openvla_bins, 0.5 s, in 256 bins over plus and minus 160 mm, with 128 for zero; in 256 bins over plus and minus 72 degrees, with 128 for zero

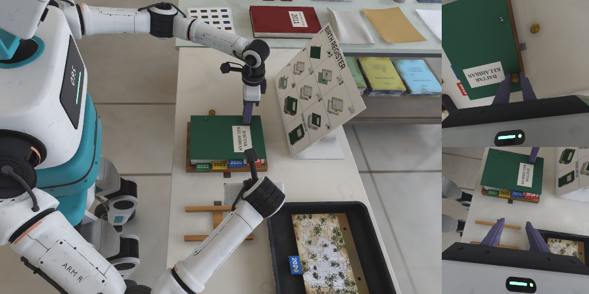R 64 117 819, -6 9 99, 100 -1 6, 60. L 89 -107 1045, -3 58 81, 4 -81 59, 25. Base. Camera 1656, 5 -58 -81

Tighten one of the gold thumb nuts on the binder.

128 128 128 128 128 128 119 128 128 128 127 130 132 80 128 128 128
